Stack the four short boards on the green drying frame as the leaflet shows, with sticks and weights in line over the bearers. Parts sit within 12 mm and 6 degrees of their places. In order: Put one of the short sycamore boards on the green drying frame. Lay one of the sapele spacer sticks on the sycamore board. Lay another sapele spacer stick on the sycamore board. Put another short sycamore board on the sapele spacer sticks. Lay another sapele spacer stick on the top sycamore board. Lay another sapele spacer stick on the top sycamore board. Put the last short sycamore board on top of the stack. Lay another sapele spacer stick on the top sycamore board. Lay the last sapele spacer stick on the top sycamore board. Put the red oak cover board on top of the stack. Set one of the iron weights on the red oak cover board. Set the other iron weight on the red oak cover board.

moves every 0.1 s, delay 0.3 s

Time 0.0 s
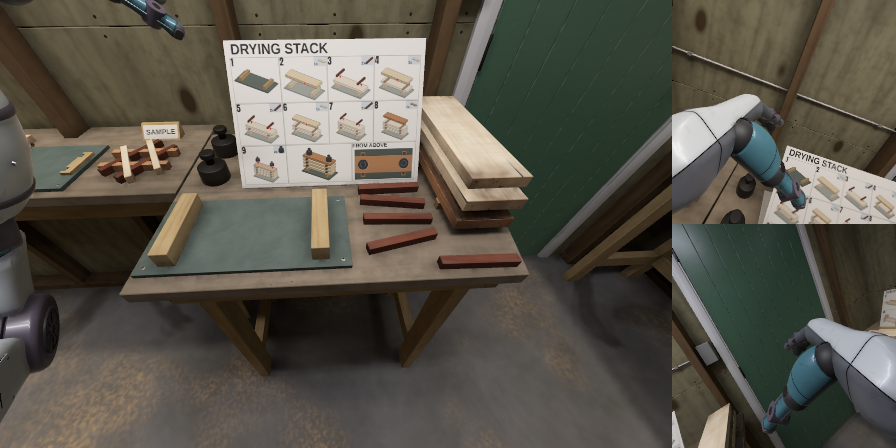C546 R651506327450546573569470566119t521486652i530630654m506630655e653600241 L434511376567553552546526415119t521513652i530370654m506370654e377594285

hold
R500498500 L500498500
R500494499e501494498 L500493499e500494500
R500488499e501489497 L500487499e501488499
R500483499e500483496 L500482499e501483498
R500479499e501479497 L500478499e501479498
R500474499e503475497 L500474499e500475499
R500472500501500500500e504473498 L500472500500500500500e500473501
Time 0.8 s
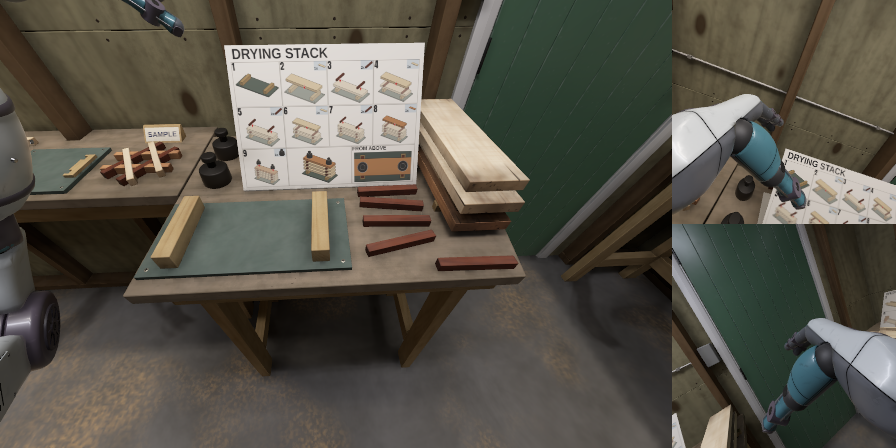C546 R651505328450546573569470566119t521486652i530630654m506630655e653600241 L434510377567553552546526415119t521513652i530370654m506370654e378593286

R500475500e503476499 L500475500e501476500
R500478500e501479499 L500478500e501479499
R500479500e501479499 L500479500e501479498
R500478500e501478500 L500478500e501478499
R500479499e500479500 L500479500501500500500e501480498
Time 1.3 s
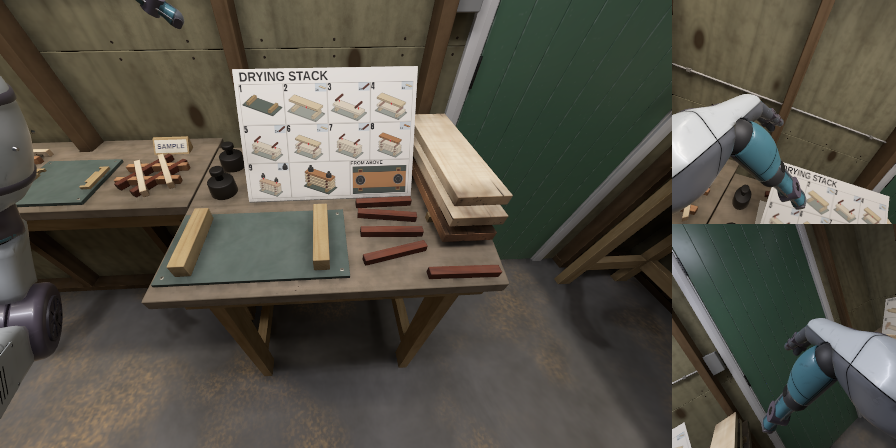C546 R650504330450546574569470566119t521486652i530630654m506630655e654598243 L434508380567553552545526415119t521513652i530370654m506370654e378591289

R500479499e500479500 L500478500e501479498
R500480500e500480500 L500479500e501479498
R500480500e500480500 L500480499e501479498
R500479500e500480499 L500480500e502479498
R500478500e500478499 L500478500e502477498
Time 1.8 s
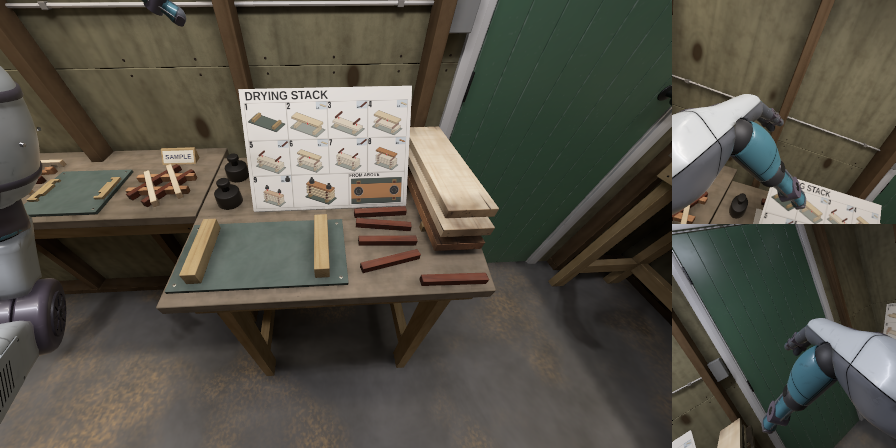C546 R650503333450546574569470566119t521486652i530630654m506630655e654598246 L433508382567552553545527415119t521513652i530370654m506370654e378591291

R500479500e499479500 L500478499e501477497
R500480499e498480500 L500480499e501479496
R500479499e498480500 L500480500e502478496
R500478500e498479499 L500478500e502477496
R501479501e498479499 L500479500e502477495
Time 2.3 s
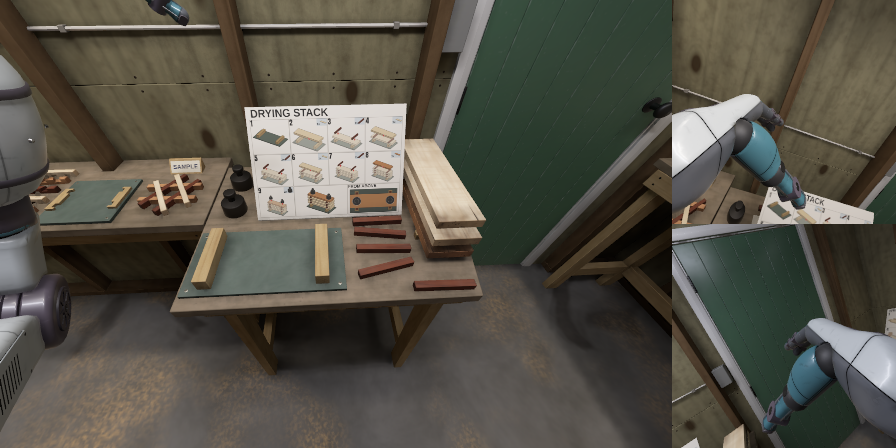C546 R650504336450546574569470566119t521486652i530630654m506630655e654599249 L433509386567552553545527415119t521513652i530370654m506370654e378592293

R501481501e497480498 L500482501e503479494
R500486501e495483497 L500487501e503482491
R499491501e494488497 L500493502499500500500e503487490
R499498502499500500500e496494498 L500500502e503494493
R500501502 L500503502
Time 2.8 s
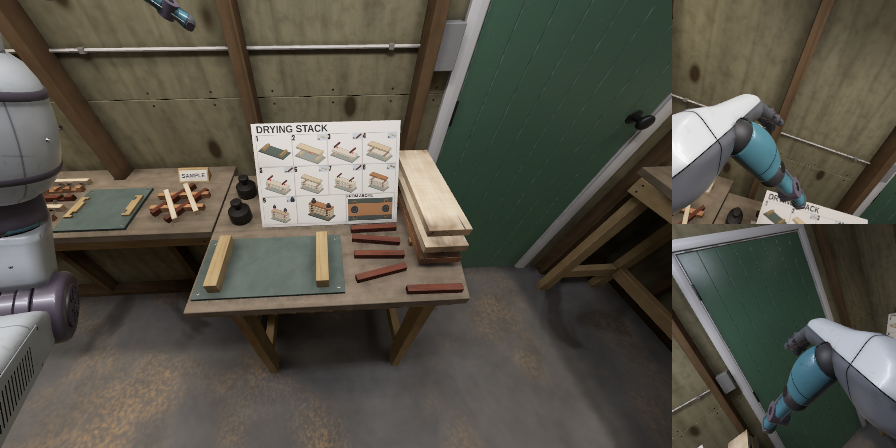C546 R649507342450546574569470566119t521486652i530630654m506630655e652602254 L432512391567552553545527415119t521513652i530370654m506370654e379594295

hold
hold
hold
hold
B500502499
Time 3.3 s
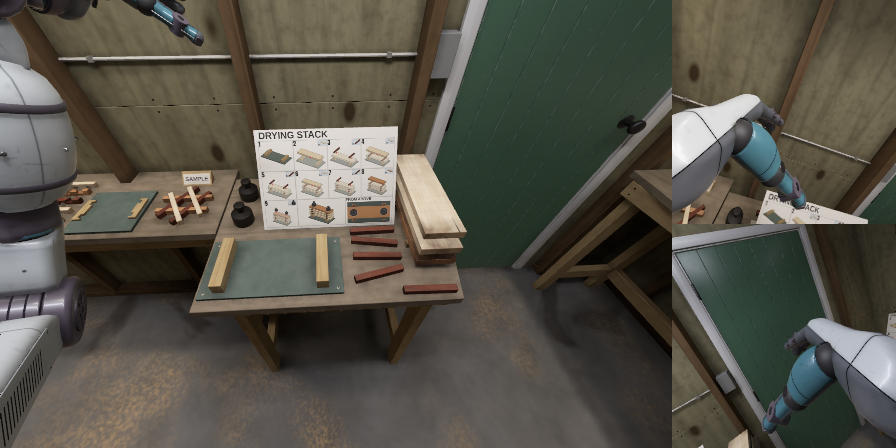C546 R649511344450546573569470566119t521486652i530630654m506630655e650604255 L432516394567553552545526415119t521513652i530370654m506370654e380596295

B500506498
B501512496
B502519494
B502525492
B503529490
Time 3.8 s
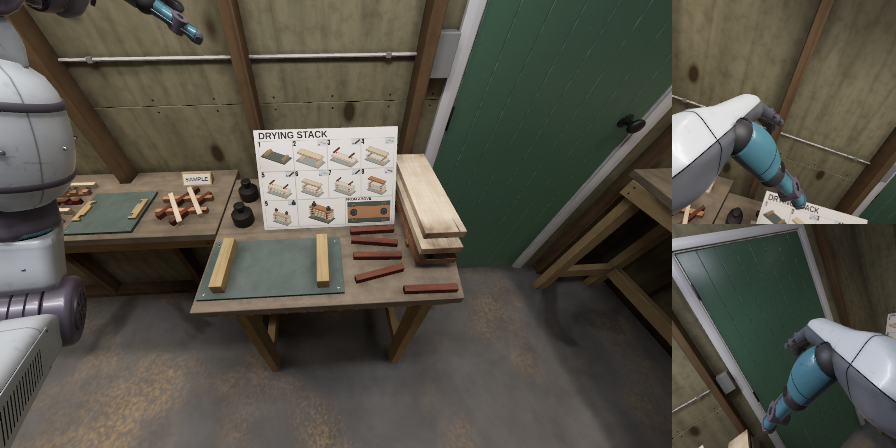C546 R649511344450546573569470566119t521486652i530630654m506630655e649604255 L432516394567553552545527415119t521513652i530370654m506370654e379596295

B503532489
B503534489
B503535488
B503535488
B503535488
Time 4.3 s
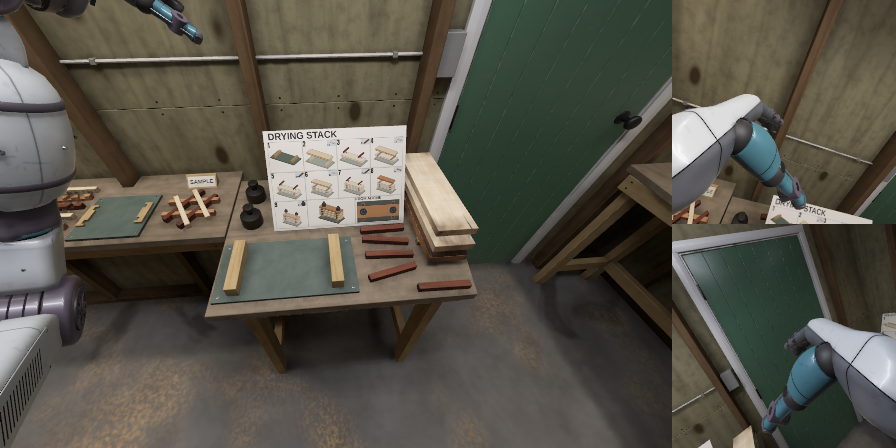C546 R649511344450546573569470566119t521486652i530630654m506630655e650604255 L432516394567553552545526415119t521513652i530370654m506370654e379596295

B503533489
B503529490
B503524492
B502519494
B501513496
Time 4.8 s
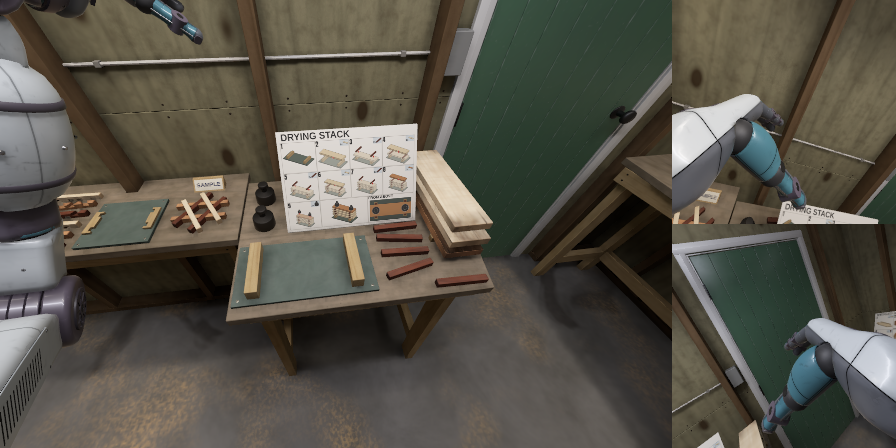C546 R649510344450546573569470566119t521486652i530630654m506630655e651604255 L432516394567553552545526415119t521513652i530370654m506370654e380596295

B500507497
hold
hold
hold
hold
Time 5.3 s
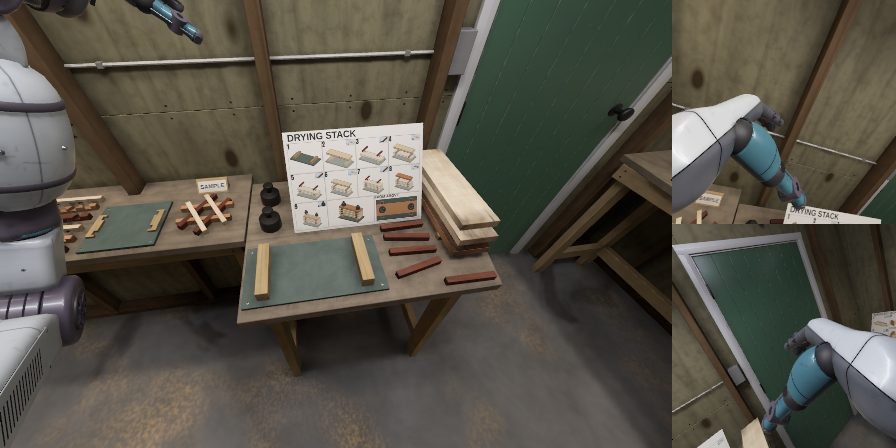C546 R649510344450546573569470566119t521486652i530630654m506630655e651604255 L432516394567553552545526415119t521513652i530370654m506370654e380596295

hold
hold
hold
hold
hold
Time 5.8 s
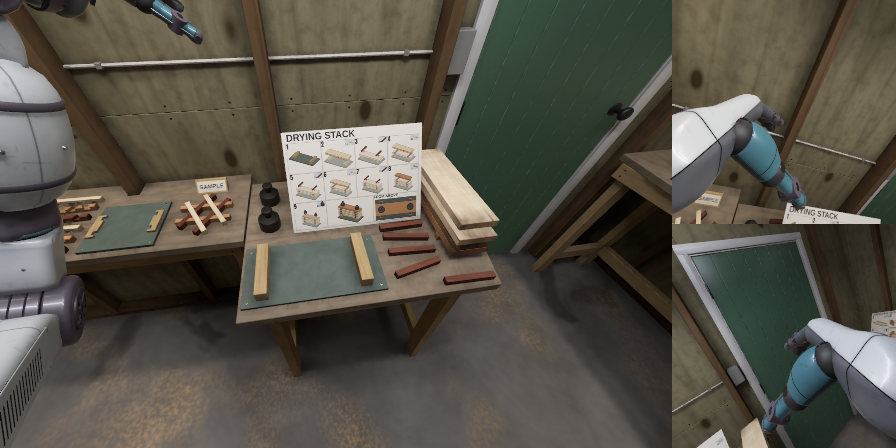C546 R649510344450546573569470566119t521486652i530630654m506630655e650604255 L432516394567553552545526415119t521513652i530370654m506370654e380596295

Rt500499500i500502499
Rt500491496i500511495m500506497
Rt498482490i500525485m500514491
Rt500475484i500525481m500524483
Rt500478482m500523481
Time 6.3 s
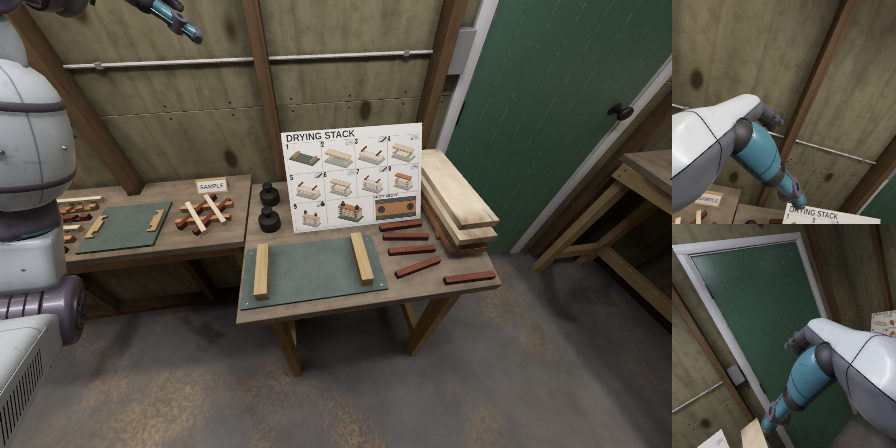C546 R649510344450546573569470566119t521484651i530633652m506632654e650604255 L432516394567553552545526415119t521513652i530370654m506370654e380596295

Rt500488489i500509490
Rt500495494i500504495m500507493
Rt500498497
hold
hold
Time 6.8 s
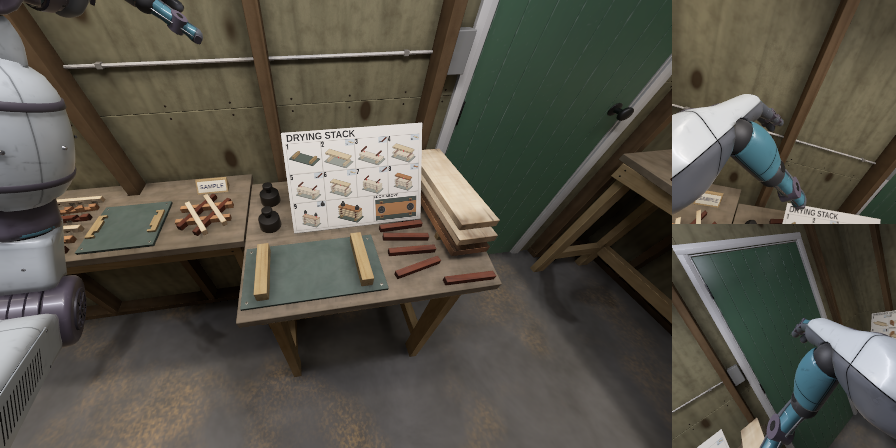C546 R649510344450546573569470566119t521457632i530659632m506659632e650604255 L432516394567553552545526415119t521513652i530370654m506370654e380596295

R494507507t500504503i500496504m500497504 L490501496
R487515515499501500500t501507507i500493507m500493507 L479503490
R480525523497503499500t500510510i500490509m500490509 L466505485
R475531528495505498500t500511509i500489509m500489509 L457505481
R474536530493507497500t500511508i500489509m500489509 L452506478
R474538531491508497500t500509505i500489508m500489508 L452506477
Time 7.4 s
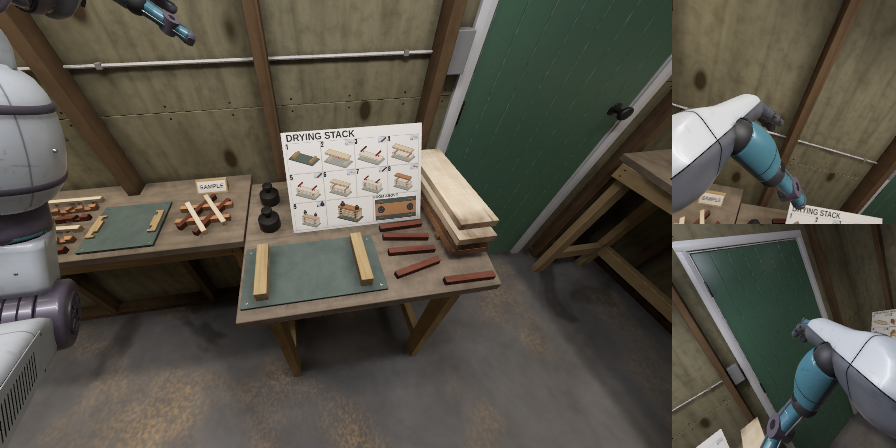C546 R645515348451547573570471566119t521460635i530655636m506655637e648607255 L426517391567553552545527415119t521514652i530370654m506370654e375598290

R475539531490509497500t500506503i500489507m500489507 L455506477
R476540532490510497500t500504502i500489507m500489507 L458505478
R475540532489510497500i500494504m500495503 L466505483
R475539532489510497500t500504503i500495503m500495503 L476504488
R475538532489510498500t500506504i500496502m500496502 L488502495
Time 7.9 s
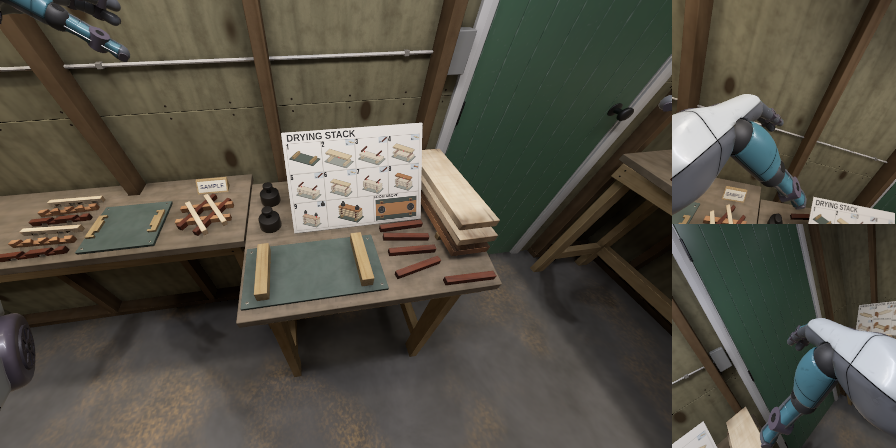C546 R633535364463560571577477559119t521475645i530637649m506638650e648608253 L402519379567552552545527415119t521514652i530370654m506370654e364601274

R475539533489510498500t500509505
R475538533489510498500t500504501i500495502m500497501 L501500501500500500500
R475538533489509499500t500512502i500491503m500495501
R474537533489509499500t500502501i500501500m501500500
R473538533489509500500t500507502i500499500m500498500
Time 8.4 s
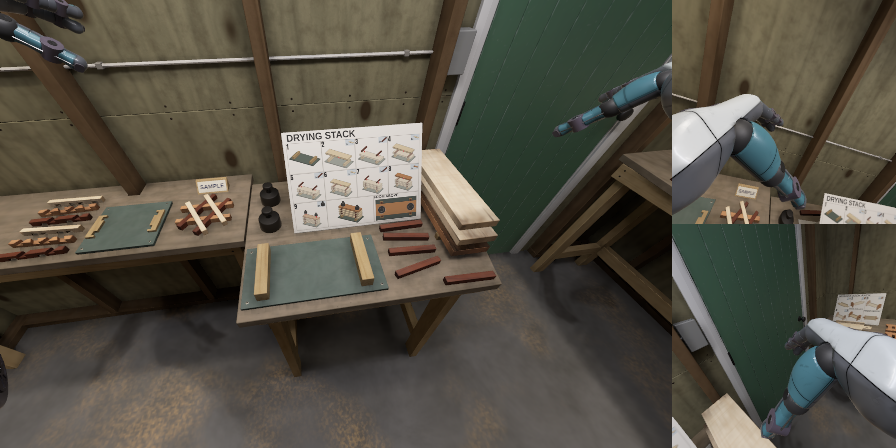C546 R620557381479575563586484548119t521483651i530630653m506630654e652598263 L394521375567553552545527415119t521514652i530370654m506370654e362602270

R473538533489510500500t500512503i500495501m500497500 L499500500
R473538533489509500500t500498500i500505499m500502500
R473538533490509500500
R474539532490510501500t500491498
R475541531490509501500
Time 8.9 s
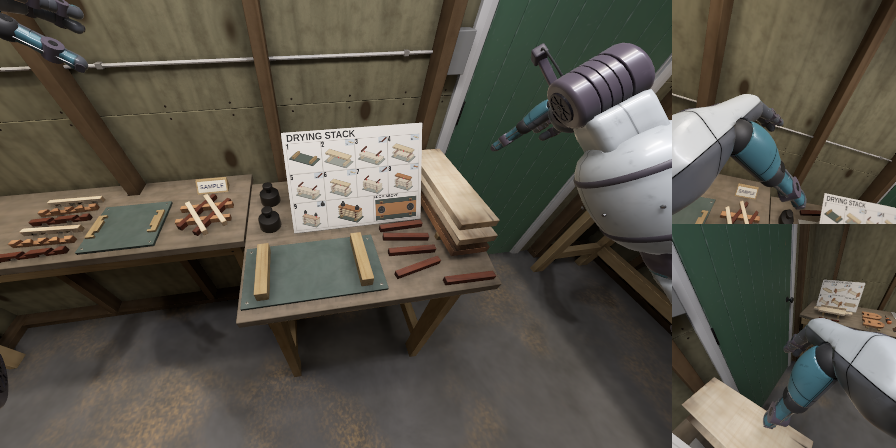C546 R606578398489586550594492534106t521496654i530618657m506626655e639599286 L394521375567553552545527415119t521514652i530370654m506370654e362602270

R476542529490508501500
R480542524493507501500e470508521
R484540519496505501500
R491533511498502500500
R496524505499501500500
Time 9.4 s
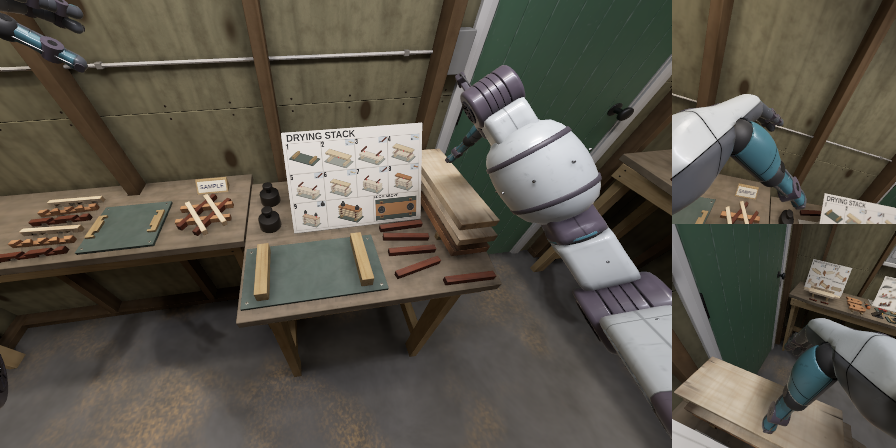C546 R593600414494594534598499519119t521486652i530628654m506630655e619604303 L394521375567553552545527415119t521514652i530370654m506370654e362602270

R499512501
hold
hold
R499508500
R498516499
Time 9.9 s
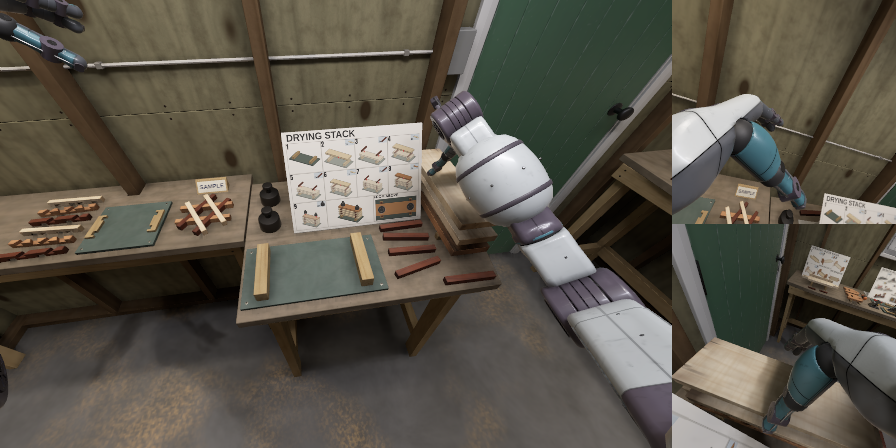C546 R589613418495595531599500516119t521486652i530629654m506630655e614608304 L394520375567553552545527415119t521514652i530370654m506370654e362602270

R497524498
R498525499501500500500e501509491
R499521499e502506492
R500514499
R500507500
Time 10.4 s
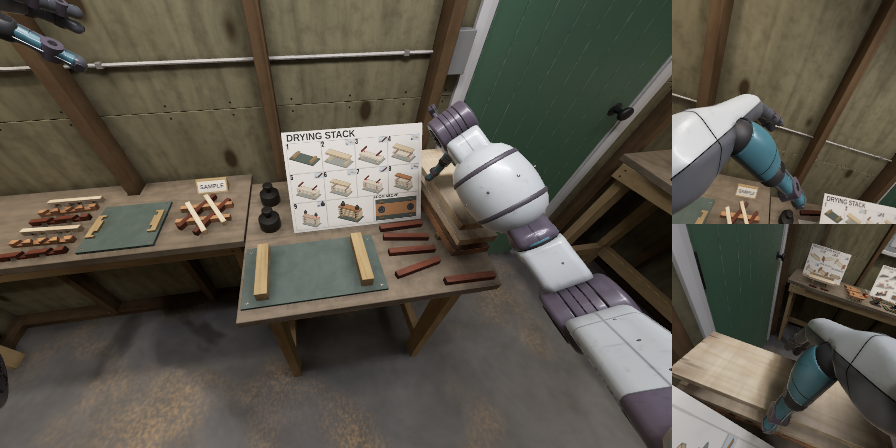C546 R589620417495595531599500516119t521486652i530629654m506630655e614611301 L394521375567553552545527415119t521514652i530370654m506370654e362602270

hold
hold
Rt500502501i500499501m500499500
Rt500505501i500499500m500495499
Rt500508502i500501500m500492500
Rt500504501m500490500
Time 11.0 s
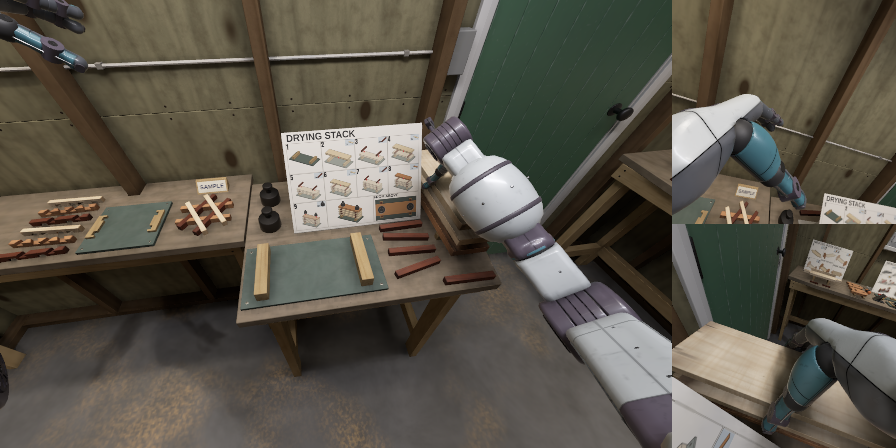C546 R589625417495595532599500516119t521486652i530629654m506630655e614613300 L394521375567552552545527415119t521514652i530370654m506370654e362602270

R501501500500500500500t500501500i500502499m500489500
Rt500508503i500497501m500498500
Rt500510503m499500500
hold
Rt499508502m500499500
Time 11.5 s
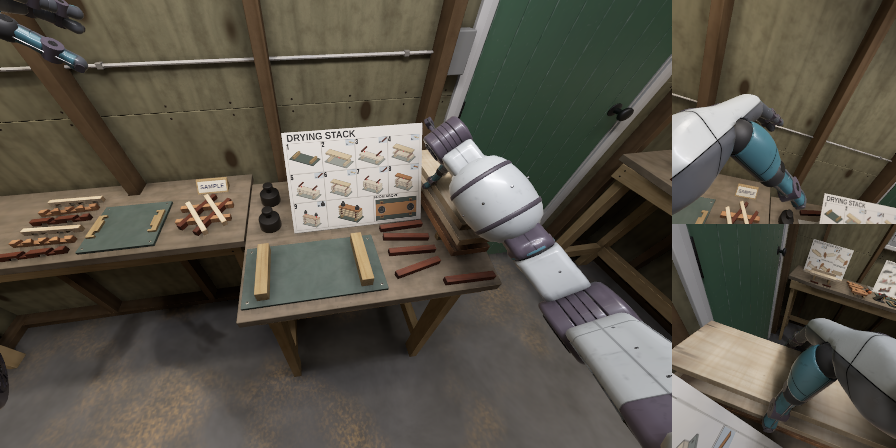C546 R589625417494595532599501516119t522486651i530630653m506622654e614613300 L394521375567552552545527415119t521514652i530370654m506370654e362602270

hold
Rt499506502m500497501
hold
hold
Rt499507501i500497501m500497500
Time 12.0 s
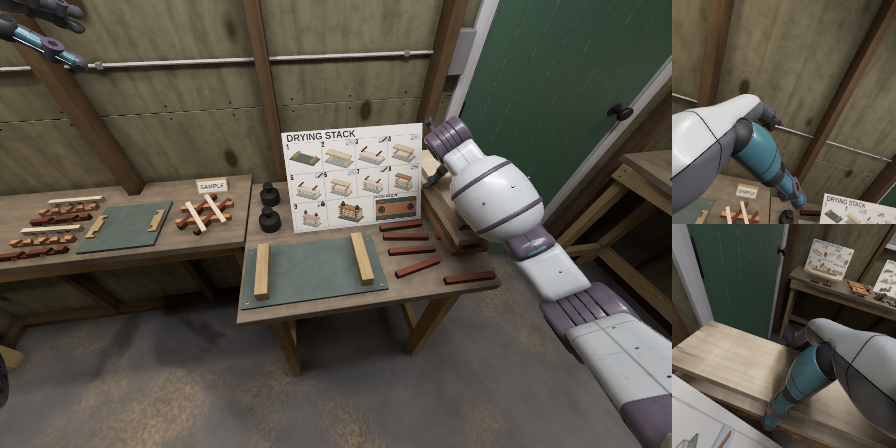C546 R588625417494595532599501516116t522490653i530629654m506624654e614613300 L394521375567552552545527415119t521514652i530370654m506370654e362602270

Rt498508502
Rt498508502i500496502m500496500
Rt498509502i500495502m500495500
Rt498511502i500494502
Rt499508501i500495501m500497500
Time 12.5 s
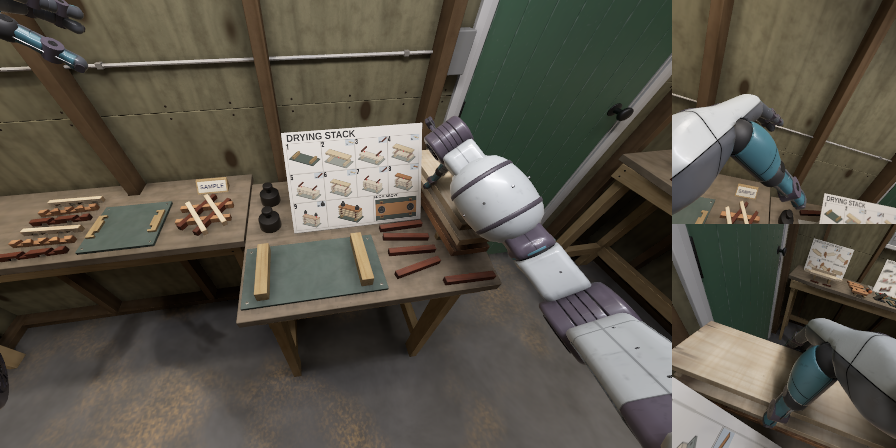C546 R589625417494595532599501516113t522492653i530628654m506622655e614613300 L394521375567552552545527415119t521514652i530370654m506370654e362602270

R500501501t500502500i500499500m500499500
R500500501t500499500i500502500m500501500
R500497500t500498500
R501494500t500507501i499494501m500498500
R501495500500500499500t500525503i499483503m500492500
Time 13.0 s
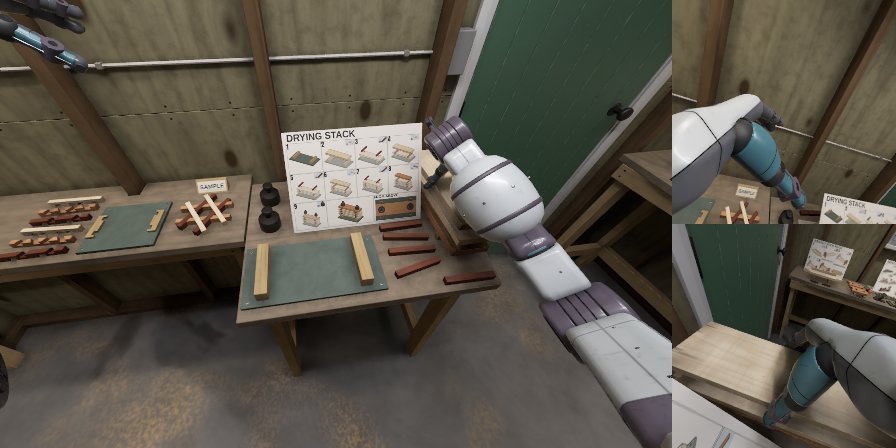C546 R589625417494595532599501516112t522492653i530626654m506622655e614613300 L394521375567552552545527415119t521514652i530370654m506370654e362602270

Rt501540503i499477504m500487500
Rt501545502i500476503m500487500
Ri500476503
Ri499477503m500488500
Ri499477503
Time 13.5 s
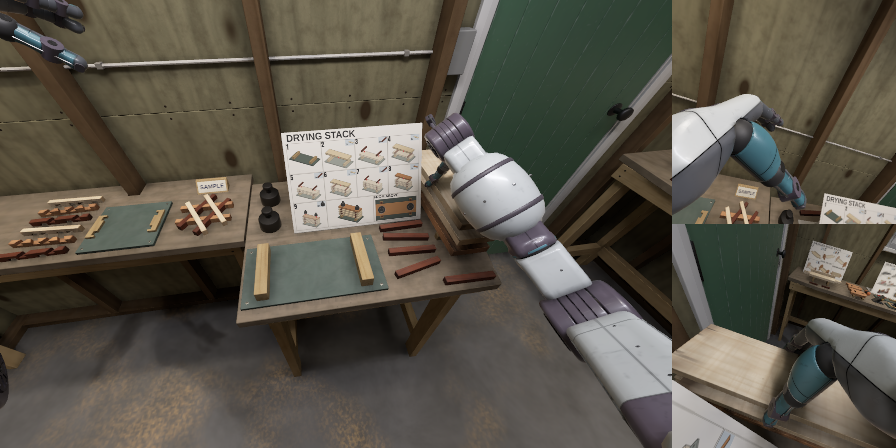C546 R589623417495595532599500516107t522494654i530623656m506620655e614612300 L394521375567552552545527415119t521514652i530370654m506370654e362602270

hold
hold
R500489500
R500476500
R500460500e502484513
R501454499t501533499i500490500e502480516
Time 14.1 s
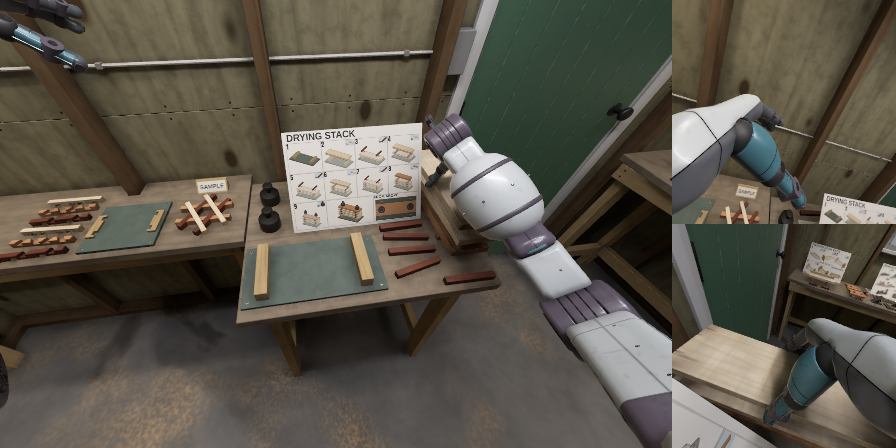C546 R589622417496595532599499516105t522495654i530621656m505620655e614611301 L394521375567553552545527415119t521514652i530370654m506370654e362602270

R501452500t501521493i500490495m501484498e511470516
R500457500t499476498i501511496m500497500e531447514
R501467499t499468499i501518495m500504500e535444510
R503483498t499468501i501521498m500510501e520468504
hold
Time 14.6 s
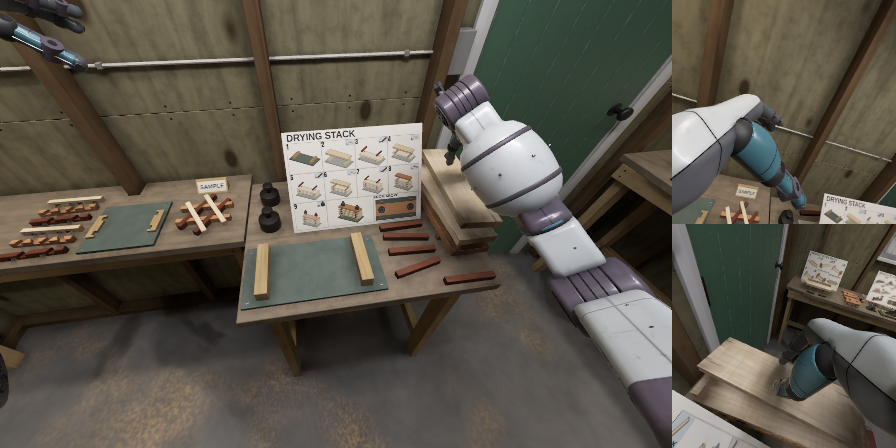C546 R588599418495595532599499516040t523536653i529591657m506602654e620596308 L394521375567552552545527415119t521514652i530370654m506370654e362602270

Rm500503500
hold
hold
R503508500500501500500t500499500i500502500m500502500
R507516501500502500500t500495500i500505500m500505500
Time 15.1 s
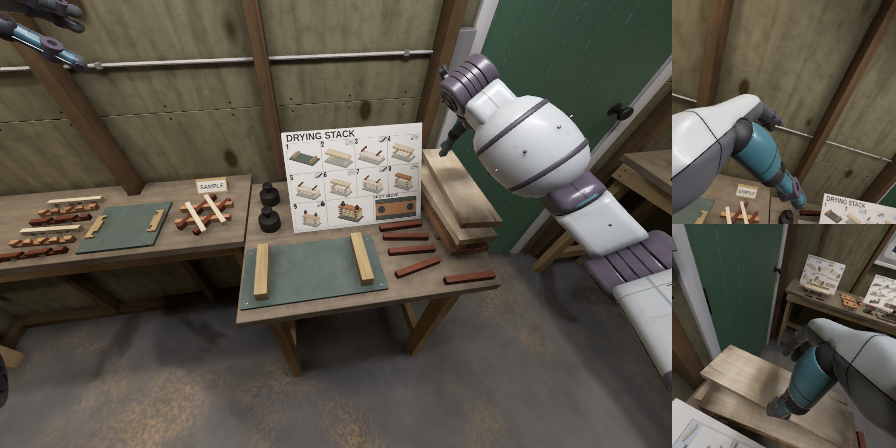C546 R589595417495595532599500516087t522504654i530611655m506612655e625588309 L394521375567552552545527415119t521514652i530370654m506370654e362602270

R510526502500504500500t500492500i500508500m500508500
R512531502500506500500t500490500i500510500m500510500
R510530502500506500500t500490499i500510500m500511500
R508523502500504500500t500490498i500508499m500511500e500506496
R505514501t500490497i500509497m500511498
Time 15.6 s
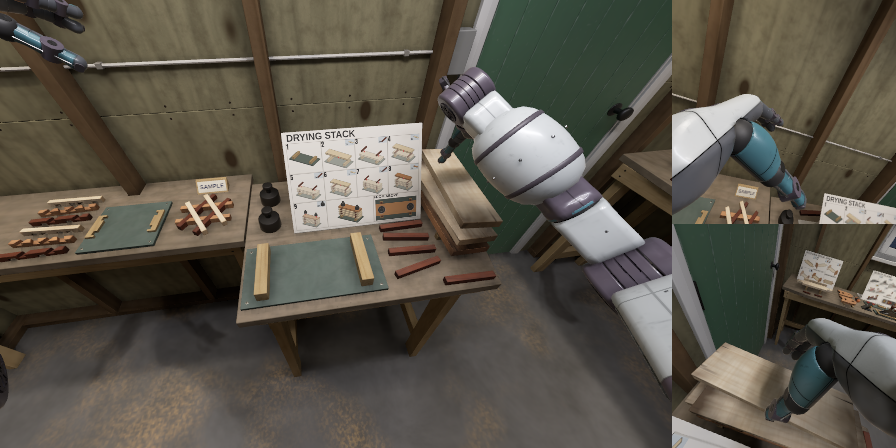C546 R593605418497595532599500510105t521495654i530621655m506620655e625592307 L394521375567553552545527415119t521514652i530370654m506370654e362602270

R503509500500501500500t500491496i500508496m500508497
Rt500494497
Rt500498499
R500500500
hold
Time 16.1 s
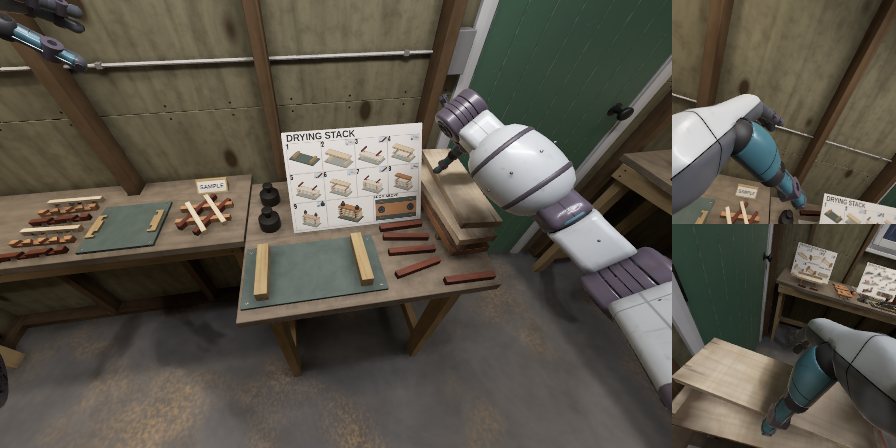C546 R595612418498595532600500506119t522482650i530634651m506635652e625595305 L394520375567553552545527415119t521514652i530370654m506370654e362602270

hold
Rt500500499
hold
hold
hold
R499507500
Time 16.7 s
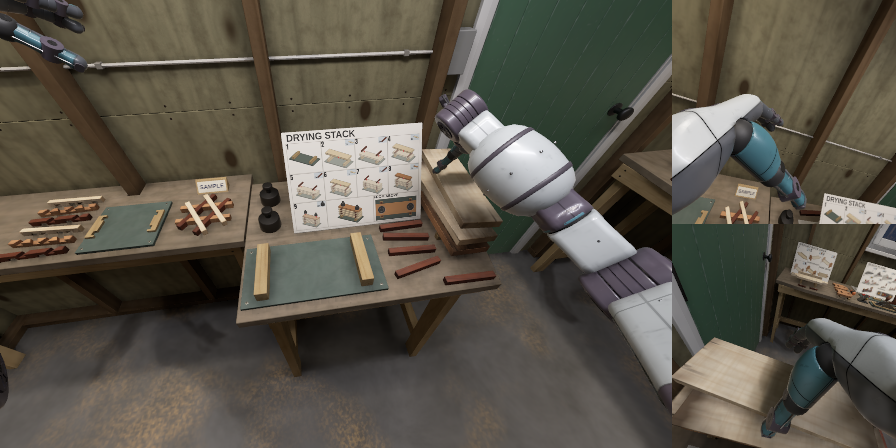C546 R595612418498595532600500506119t522482649i530635650m506635652e625595305 L394521375567553552545527415119t521514652i530370654m506370654e362602270

R498514500
R498520500
R499520500t500500501i500499501m500498501
R500518499t500504503i500496503m500495503
R500513500t500507504i500493504m500492503
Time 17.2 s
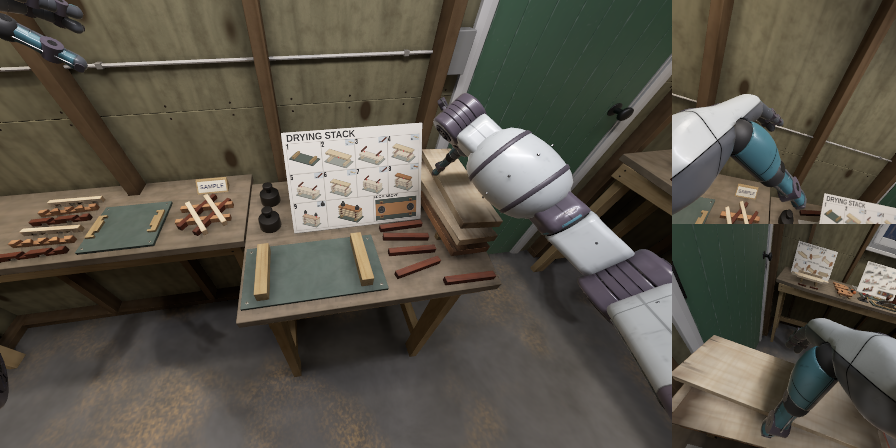C546 R595616418498595532600500506119t522481649i530635650m506635652e624597304 L394521375567553552545527415119t521514652i530370654m506370654e362602270

R500506500t500510503i500490503m500490501
Rt500511502i500489502m500489500
Rt500508501i500490500m500489500
Rt500494498i500505498m500489500
Rt500509502i500502500m500499501
